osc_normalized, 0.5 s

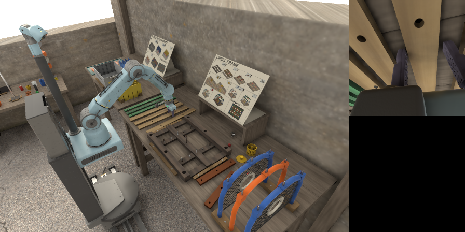R 607 -10 17, -1 1 -100, -1 -100 -1, 49. Base. Camera -2 -1177 950, 39 70 -60, 84 -53 -8

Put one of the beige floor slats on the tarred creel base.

[0.002, -0.014, 0.001, 0.000, 0.000, 0.000, 0.75, 0.000, 0.000, 0.000]
